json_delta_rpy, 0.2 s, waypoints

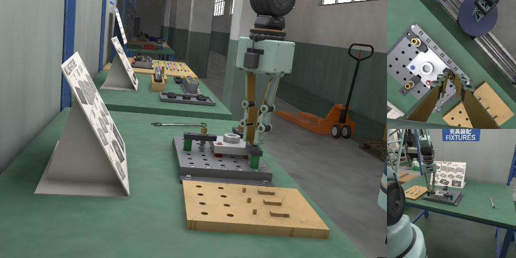R 649 190 101, 0 0 -100, -62 79 0, 24. Camera 944 1317 351, -12 -97 -22, -99 10 10

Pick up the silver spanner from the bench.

{"arm": {"position": {"x": 3.3, "y": -11.5, "z": 20.0}, "rotation": {"roll": 0.0, "pitch": 0.0, "yaw": -0.5}}}
